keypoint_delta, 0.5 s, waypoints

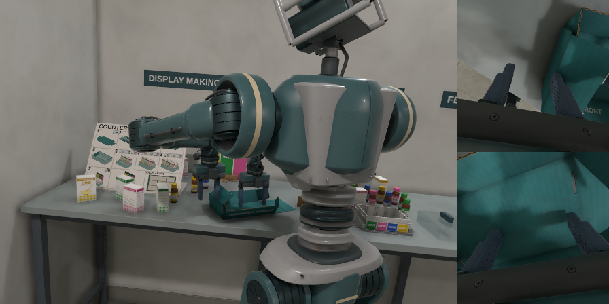R 127 454 1176, 0 100 0, 94 0 33, 90. L -46 411 1102, 2 100 0, 91 -2 41, 50. Base. Camera 482, 2 21 98, 100 -7 0

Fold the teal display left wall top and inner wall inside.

R540444520461491564502507417 L500503501502502500494500496 B500500500
